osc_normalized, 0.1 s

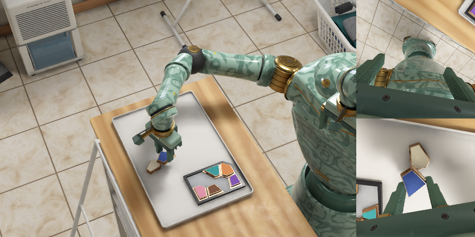R 602 -300 57, 1 -1 -100, 8 -100 2, 38. L 330 114 300, 0 0 -100, 0 -100 0, 110. Camera 1222 577 1530, -39 -50 -77, -76 65 -4

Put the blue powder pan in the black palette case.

[-0.035, 0.150, -0.010, -0.003, 0.001, 0.231, 0.42, 0.000, 0.000, 0.000, 0.000, 0.000, 0.000, -1.00]
